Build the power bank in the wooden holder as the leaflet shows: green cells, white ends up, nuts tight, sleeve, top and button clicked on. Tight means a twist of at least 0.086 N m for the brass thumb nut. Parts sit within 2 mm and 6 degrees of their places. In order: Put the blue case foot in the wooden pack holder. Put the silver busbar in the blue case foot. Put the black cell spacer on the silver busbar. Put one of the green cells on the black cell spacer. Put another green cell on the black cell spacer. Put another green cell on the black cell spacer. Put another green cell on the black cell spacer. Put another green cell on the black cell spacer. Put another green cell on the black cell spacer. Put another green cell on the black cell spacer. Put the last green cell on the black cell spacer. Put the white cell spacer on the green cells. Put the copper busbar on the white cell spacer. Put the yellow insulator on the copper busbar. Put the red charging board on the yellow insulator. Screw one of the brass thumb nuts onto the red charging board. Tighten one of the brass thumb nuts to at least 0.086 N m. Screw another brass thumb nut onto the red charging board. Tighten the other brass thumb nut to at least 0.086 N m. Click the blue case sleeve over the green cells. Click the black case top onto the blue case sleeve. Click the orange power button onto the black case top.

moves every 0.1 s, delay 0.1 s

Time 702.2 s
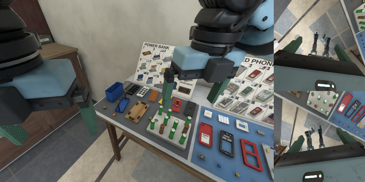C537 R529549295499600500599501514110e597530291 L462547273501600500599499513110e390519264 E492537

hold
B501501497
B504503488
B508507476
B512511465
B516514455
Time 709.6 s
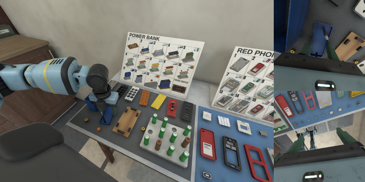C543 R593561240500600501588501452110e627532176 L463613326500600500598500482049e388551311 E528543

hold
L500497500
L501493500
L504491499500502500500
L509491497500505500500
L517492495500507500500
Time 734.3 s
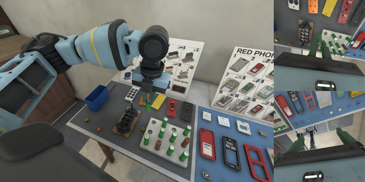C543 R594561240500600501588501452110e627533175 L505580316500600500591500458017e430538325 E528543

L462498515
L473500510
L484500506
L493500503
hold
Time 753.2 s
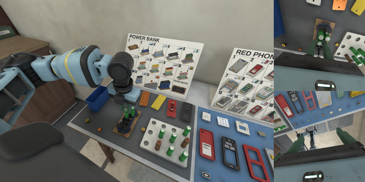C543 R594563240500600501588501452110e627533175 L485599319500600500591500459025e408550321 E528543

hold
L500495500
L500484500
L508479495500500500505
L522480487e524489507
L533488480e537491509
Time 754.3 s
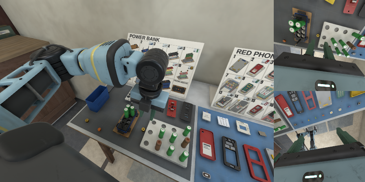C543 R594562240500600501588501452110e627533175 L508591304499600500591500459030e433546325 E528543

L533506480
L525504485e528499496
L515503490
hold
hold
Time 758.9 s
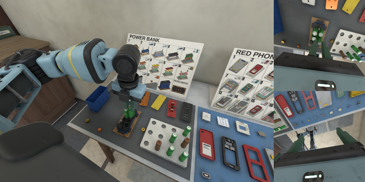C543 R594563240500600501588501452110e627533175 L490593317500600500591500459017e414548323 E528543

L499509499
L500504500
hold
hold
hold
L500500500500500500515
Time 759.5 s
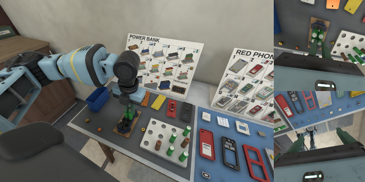C543 R594563240500600501588501452110e627533175 L490597317500600500591500459017e413550323 E528543

L500500500500500500508
hold
hold
hold
hold
L500494500
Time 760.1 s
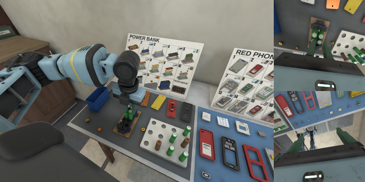C543 R594563240500600501588501452110e627533175 L490597317500600500591500459025e414550323 E528543

L501482499
L511478493500500500505
L528484484
L540493477e543494508
L545501474e550496505
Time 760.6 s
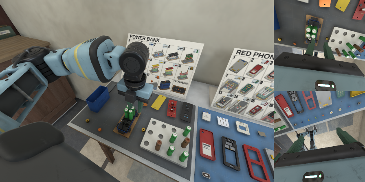C543 R594563240500600501588501452110e627533175 L498589312500600500591500458030e420547324 E528543

L544505473
L543507474
L543509474
L543508475
L537507478e541500491
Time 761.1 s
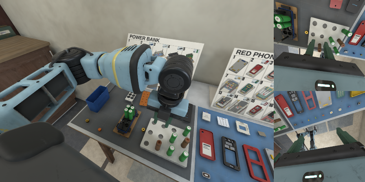C543 R594563240500600501588501452110e627533175 L522592298499600500591500459030e447547324 E528543

L529505483
L517502490501500499500
L507501496
hold
hold
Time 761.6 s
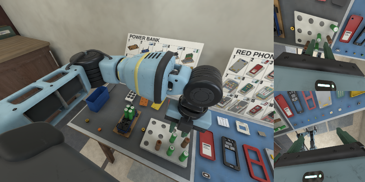C543 R594562240500600501588501452110e627533175 L532594291500600500591500459030e462547321 E528543

hold
L499506500
L498512500
L498514500
L499512500
L500508500
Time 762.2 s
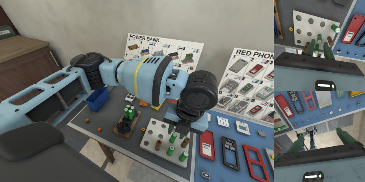C543 R594562240500600501588501452110e627533175 L532598291500600500591500459030e461550321 E528543

L500505500
L500503500
hold
hold
L500500500500500500479
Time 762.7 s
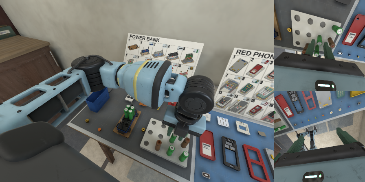C543 R594562240500600501588501452110e627533175 L532601291500600500591500459030e461551321 E528543

hold
hold
hold
L500499500
L500494500
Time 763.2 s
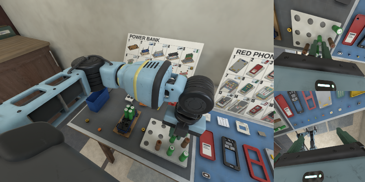C543 R594562240500600501588501452110e627533175 L532601291500600500591500459017e461551321 E528543

L499487500
L497476501
L493469504
L483469509
L472474513e471486508
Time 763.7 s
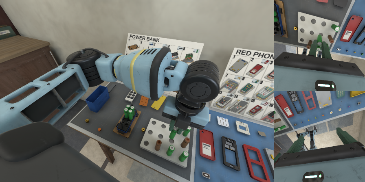C543 R594563240500600501588501452110e627533175 L529590293500600500591500458017e459547321 E528543

L463482517e460489509
L457489520
L454493522499500501500
L453495523
L454497522
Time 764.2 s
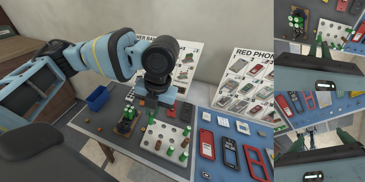C543 R594562240500600501588501452110e627533175 L507582303500600500591500459017e438542325 E528543

L455497521
L459496519
L466496516
L477498511
L486499506e484496495
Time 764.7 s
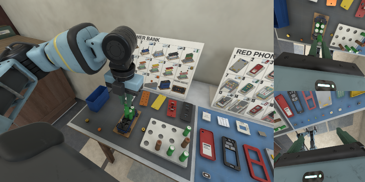C543 R594562240500600501588501452110e627533175 L486580313500600500591500459017e413544323 E528543

L494500503e492498498
Le498500500
L500500500
hold
hold
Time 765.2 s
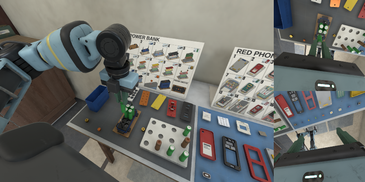C543 R594562240500600501588501452110e627533175 L483579314500600500591500459017e409542321 E528543

hold
L500503500
L499507500
L499515500
L499523500
L499527500
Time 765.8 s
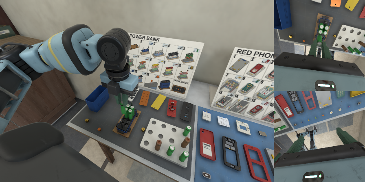C543 R594562240500600501588501452110e627533175 L483583314500600500591500459017e408544321 E528543

L500527500
L500524500
L500519499
L500512499
L500507500
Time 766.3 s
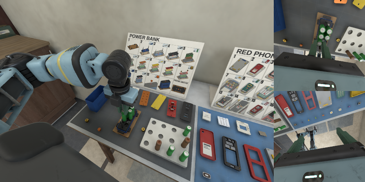C543 R594562240500600501588501452110e627533175 L483596314500600500591500459017e407551321 E528543

hold
hold
hold
L500500500500500500515
L500500500500500500508
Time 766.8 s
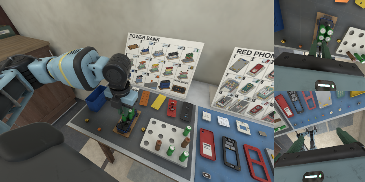C543 R594562240500600501588501452110e627533175 L483598314500600500591500459017e407552320 E528543

hold
hold
hold
hold
L500494500
L500484500e500489500
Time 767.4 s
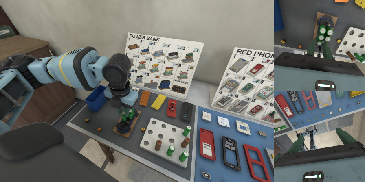C543 R594562240500600501588501452110e627533175 L483598314500600500591500459025e407552320 E528543

L508478494500500500505
L522480484
L532488475
L538495472
L538502470e545499508
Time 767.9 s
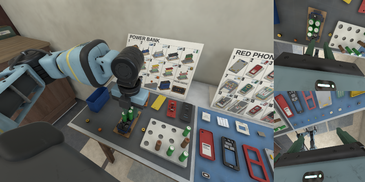C543 R594563240500600501588501452110e627533175 L493590307500600500591500459030e417549324 E528543

L538505470e546499505
L538505470
L538504470
L538506471
L537506472500500499500
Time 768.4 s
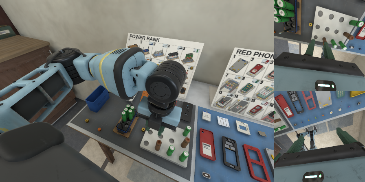C543 R594562240500600501588501452110e627533175 L514592290499600500591501459030e443548325 E528543

L532505475
L524503481
L514502489
L506501496
L501500499
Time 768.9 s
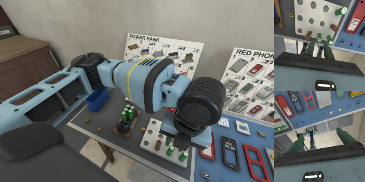C543 R594562240500600501588501452110e627533175 L527594280500600500591500459030e462549320 E528543

hold
hold
L499507501e497500501
L498513501
L498513500
L499511499
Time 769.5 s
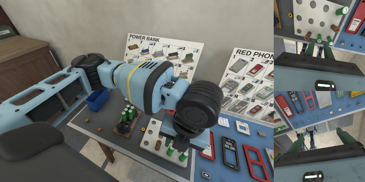C543 R594562240500600501588501452110e627533175 L527597280500600500591500459030e461550321 E528543

L500509500
L500506500
hold
hold
L500500500500500500479
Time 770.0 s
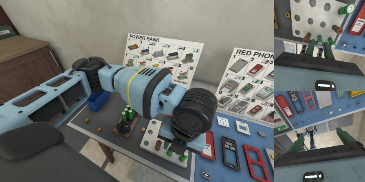C543 R594562240500600501588501452110e627533175 L526601280500600500591500459030e461553320 E528543

hold
hold
hold
L500499500
L500494500
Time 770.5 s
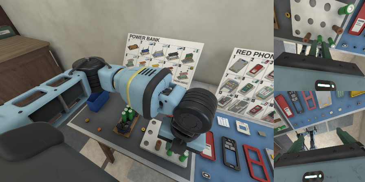C543 R594562240500600501588501452110e627533175 L526601280500600500591500459017e461553320 E528543

L500487500
L500475500
L498466502
L491464508
L482469516e479474506
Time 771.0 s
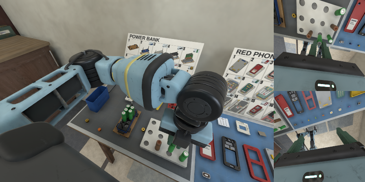C543 R594562240500600501588501452110e627533175 L525589281500600500591500459017e461548321 E528543

L471479524e464473508
L464488530e452486509
L461494532e449499507
L460498533e451503503
L461499533e451502500
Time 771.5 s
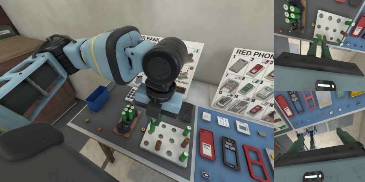C543 R594562240500600501588501452110e627533175 L508580295500600500591499459017e441539325 E528543

L463500532
L466500529
L470500524
L479500517
L488499510
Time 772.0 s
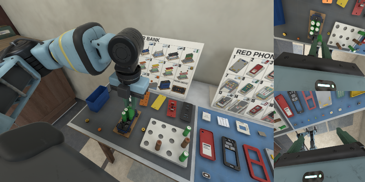C543 R594562240500600501588501452110e627533175 L490580311500600500591500459017e417541323 E528543

L495499504
L499500501
hold
hold
L500502500
L499506499
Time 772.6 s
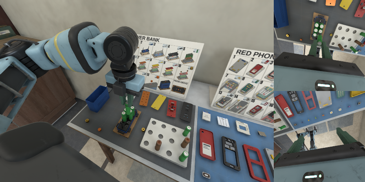C543 R594562240500600501588501452110e627533175 L488580312500600500591500459017e413541323 E528543

L499515499
L499523500
L499527500
L500526499
L500520499
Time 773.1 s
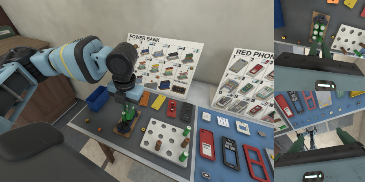C543 R594562240500600501588501452110e627533175 L488591312500600500591500459017e412546322 E528543

L500514500
L500508500
L500504500
hold
hold
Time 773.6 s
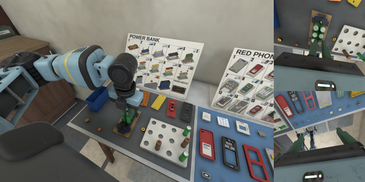C543 R594562240500600501588501452110e627533175 L488597312500600500591500459017e412550322 E528543

L500500500
hold
L500500500500500500515
L500500500500500500508
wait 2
L500498500
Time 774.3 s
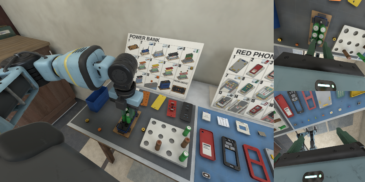C543 R594562240500600501588501452110e627533175 L488597312500600500591500459025e412550322 E528543

L501488500e502491501
L506478499500500500505
L522480495
L539487491
L549496489
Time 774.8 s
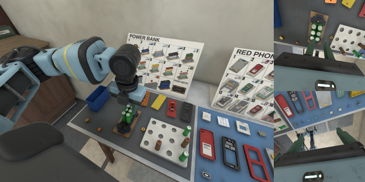C543 R594562240500600501588501452110e627533175 L492589311500600500591500459030e417546324 E528543

L551502489e553497504
L550506489
L550506489
L551507488
L550507488
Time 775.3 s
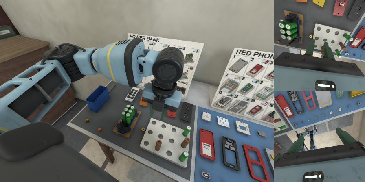C543 R594562240500600501588501452110e627533175 L519590305500600499591500459030e445545325 E528543

L550507488e547500487
L547506490e544498485
L538505492501500499500
L526504494
L513502498
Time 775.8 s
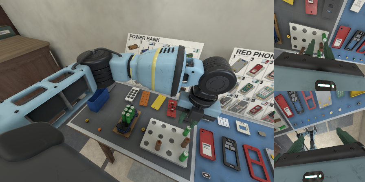C543 R594562240500600501588501452110e627533175 L544593299499600499591500459030e470546317 E528543

L504501500
hold
hold
L499506499
L498512499
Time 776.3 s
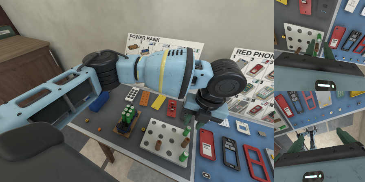C543 R594562240500600501588501452110e627533175 L548594298500600500591500459030e473546316 E528543

L499513500
L500511500
L500508500
L500506500
hold
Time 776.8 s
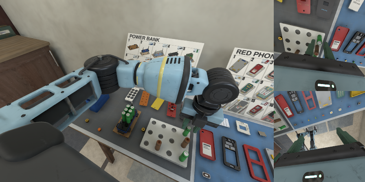C543 R594562240500600501588501452110e627533175 L547600298500600500591500459030e472549316 E528543

hold
L500500500500500500479
hold
hold
hold
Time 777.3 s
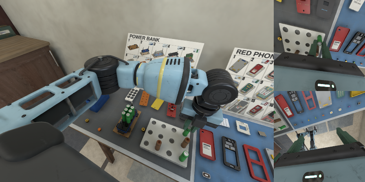C543 R594562240500600501588501452110e627533175 L547600298500600500591500459017e472550316 E528543

L500499500
L500493500
L500485500
L498474500
L494465501e497479502
L485463503
